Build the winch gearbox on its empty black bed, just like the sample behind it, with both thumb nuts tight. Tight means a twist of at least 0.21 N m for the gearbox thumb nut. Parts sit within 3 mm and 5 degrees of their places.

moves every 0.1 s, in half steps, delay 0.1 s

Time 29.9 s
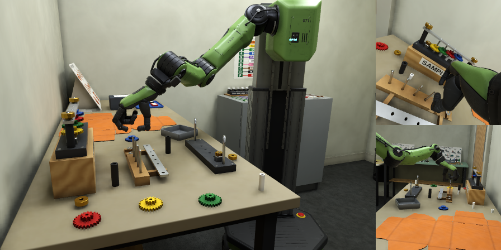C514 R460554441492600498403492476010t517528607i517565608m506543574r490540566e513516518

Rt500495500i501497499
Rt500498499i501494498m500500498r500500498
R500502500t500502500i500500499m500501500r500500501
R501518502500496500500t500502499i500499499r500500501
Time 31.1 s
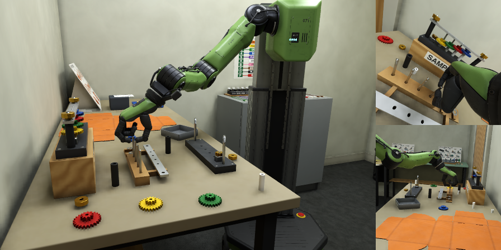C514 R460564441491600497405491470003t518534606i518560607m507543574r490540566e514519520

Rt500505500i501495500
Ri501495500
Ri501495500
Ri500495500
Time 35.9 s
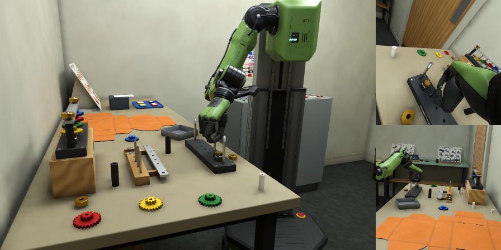C514 R519564444496600493436492424000t517537606i519554607m507545563r490543556e531538538

Rt501504499i500497499
Rt500501499i500499499
Rt500499500i500501500
Rt500498500i500502500
Rt500497501i500503500
Rt500495501i500504500
Rt500497500i499505500m500500502r500499501
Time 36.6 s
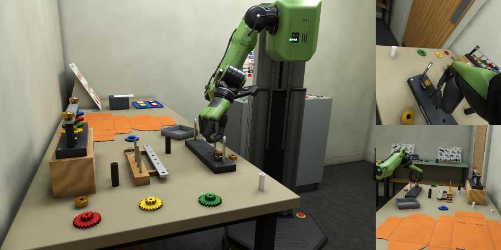C514 R519564444496600493436492424001t517535606i519557608m507545563r490543556e531538538

Rm500499506r500499505
Rr500499505
Ri500501500m499500506r500499506
Rm499500506r500499505
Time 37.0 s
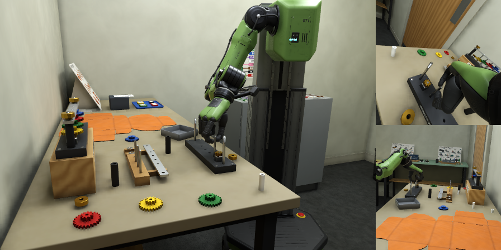C514 R519564444496600493436492424005t517532606i518561608m507544568r490542561e531538538

Rm500499504r500499504
Rm500500502
Rm500500501
R500488500500502500500
R500476500500504500500m500500501
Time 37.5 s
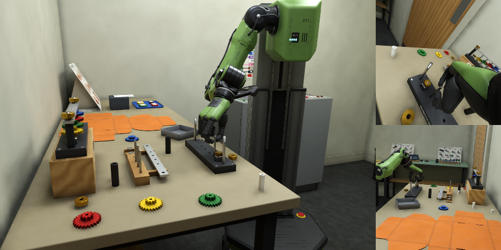C514 R519564444496600493436492424005t517532606i518562608m506543573r490540566e531538538

R502470499500504500500
R502472499500504500500
R500482500
hold
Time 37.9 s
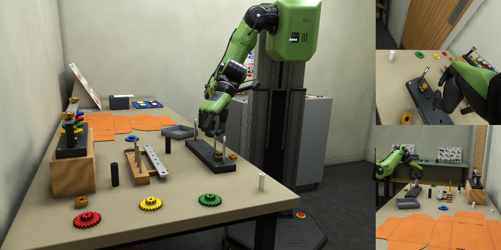C514 R519559444495600493434492426005t517532606i518562608m506543574r490540566e530538536

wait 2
Rt500499501i499501502
Rt501493508i498509510
Rt501481517i497524517
Rt501465516i497533514
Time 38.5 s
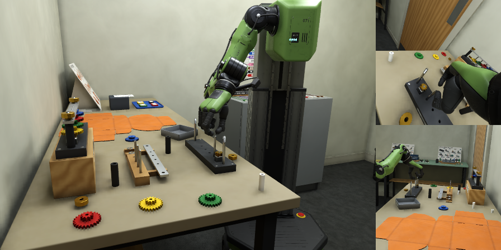C514 R519558444495600493433492426009t517530609i517565612m506543574r490540566e530537536

Rt499467509i500532504
Rt498476500
Rt497489498i501508498
hold
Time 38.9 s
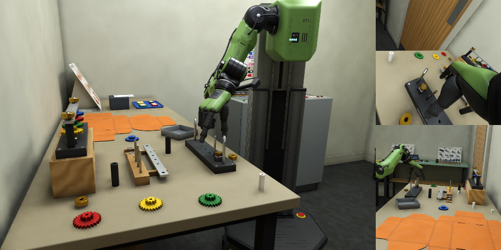C514 R519558444495600493433492426066t517492624i515603624m506543574r490540566e530537536

hold
hold
R500482500504506499500t500508502i500492502
R500466500506510498500t500516502i500488502
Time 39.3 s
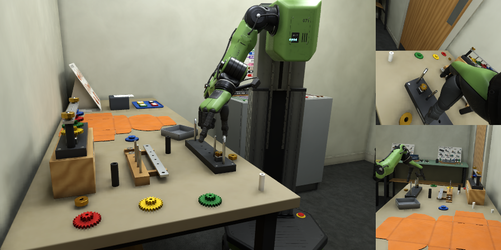C514 R519558444495600494433492426071t515488623i515605624m506543574r490540566e530537536

R501472497504508499500t500515501i500488501
Rt500510500i500489500
Rt500508499i500489499
R501500502500500500500t500510500i500489500
